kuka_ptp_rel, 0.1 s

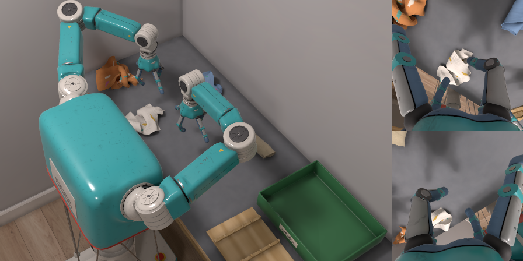R joints 107 24 -74 93 -77 89 91, 385 35 148, 0 0 -100, -100 -2 0, 50, tips 0 -32 123, 96 0 108, 0 32 123, -95 0 110. L joints 95 88 -78 125 -73 85 56, 379 318 151, 0 0 -100, 100 -1 0, 50, tips 0 32 123, 96 0 108, 0 -31 123, -93 0 112. Torso joints 314. Base. Camera -270 -937 1484, 37 53 -76, 83 -55 2

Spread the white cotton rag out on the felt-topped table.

R: GRIP(50.6)
L: PTP_REL {A1 0.04, A2 -0.09, A3 0.02, A4 -0.05, A5 0.03, A6 0.05, A7 0.06}
L: GRIP(48.5)
L: SET_thumb({thumb_x 0.0, thumb_y -2.7, thumb_z 0.1})
L: SET_middle({middle_x 0.0, middle_y 1.0, middle_z 0.1})
